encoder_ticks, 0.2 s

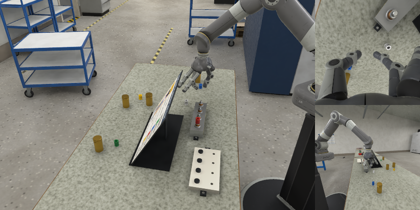R joints 63 42 0 91 -14 55 -76, 329 -540 106, 0 1 -100, 100 -5 0, 33, tips 0 -29 175, 30 125 157, 0 27 178, -30 124 157. Torso joints 857. Base. Camera 1185 576 854, -39 -75 -54, -88 47 -2
2770,2530,2044,3079,1889,2678,1184,33,0,-29,175,30,125,157,0,27,178,-30,124,157,857,0,0,2048

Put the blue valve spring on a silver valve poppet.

2807,2573,2028,3016,1897,2695,1179,34,0,-29,175,30,125,157,0,27,178,-30,124,158,857,0,0,2048
